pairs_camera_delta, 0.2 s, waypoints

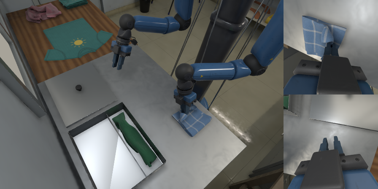R -131 -151 881, -28 83 48, -83 -46 32, 22. L 214 82 819, 17 78 60, -60 -40 69, 5. Base. Camera 729, 2 -58 -81

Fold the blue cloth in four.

R: position x=+0 y=+0 z=-1 | L: position x=+1 y=+0 z=+1 rotation rx=-0.1 ry=+0.0 rz=+0.1 grip=+33 | base forward=+0 left=-1 turn_left=+0.0
